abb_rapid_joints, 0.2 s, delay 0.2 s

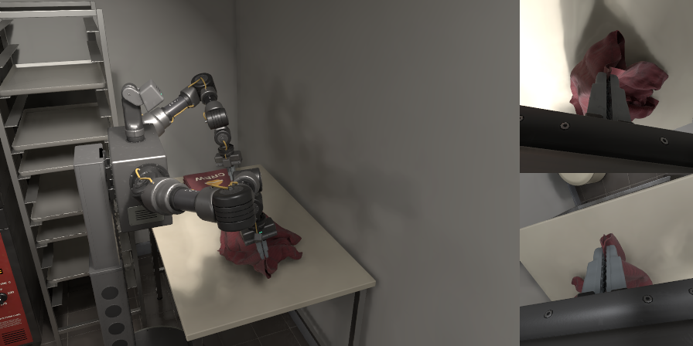R joints 123 64 -121 139 -77 -3 75, 398 -386 226, 20 -2 -98, -98 3 -20, 3. L joints 118 24 -111 129 -68 2 76, 455 158 254, 20 -2 -98, 87 -46 19, 3. Torso joints 790. Base. Camera -16 -1478 1079, 31 85 -43, 94 -34 1
T_ROB_R: MoveAbsJ [122.8,63.6,-120.6,139.4,-76.5,-2.9,74.9], vmax, fine, tool0;
T_ROB_R: g_MoveTo 3.3;
T_ROB_L: MoveAbsJ [118.0,23.8,-111.1,129.1,-68.2,2.3,75.9], vmax, fine, tool0;
T_ROB_L: g_MoveTo 2.8;
Set_torso [790.3];
Set_base [0.0,0.0,0.0];

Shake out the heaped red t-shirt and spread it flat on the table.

T_ROB_R: MoveAbsJ [135.5,59.7,-122.4,137.3,-75.6,1.7,74.9], vmax, fine, tool0;
T_ROB_R: g_MoveTo 0.0;
T_ROB_L: MoveAbsJ [126.4,31.2,-109.5,133.2,-70.2,3.1,82.7], vmax, fine, tool0;
T_ROB_L: g_MoveTo 0.0;
Set_torso [791.7];
Set_base [-0.1,0.0,0.0];
